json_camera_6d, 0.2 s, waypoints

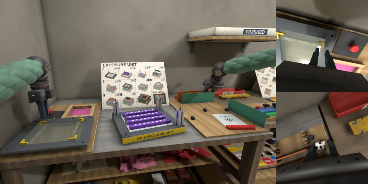R 483 13 1037, -2 69 72, 100 -1 4, 36. L -412 99 662, -1 96 28, -17 -27 95, 20. Base. Camera 353, 0 -96 -28
{"right": {"position": [0.483, 0.013, 1.037], "rotation": [-0.033, -0.721, 0.692, 0.999, -0.008, 0.039], "gripper": 0.036}, "left": {"position": [-0.412, 0.099, 0.662], "rotation": [-0.986, 0.039, -0.163, -0.167, -0.273, 0.947], "gripper": 0.020}, "base": [0.000, 0.000, 0.000]}

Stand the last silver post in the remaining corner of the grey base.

{"right": {"position": [0.483, 0.012, 1.037], "rotation": [-0.033, -0.720, 0.693, 0.999, -0.008, 0.039], "gripper": 0.000}, "left": {"position": [-0.412, 0.099, 0.663], "rotation": [-0.986, 0.039, -0.163, -0.167, -0.273, 0.947], "gripper": 0.020}, "base": [0.000, 0.000, 0.000]}
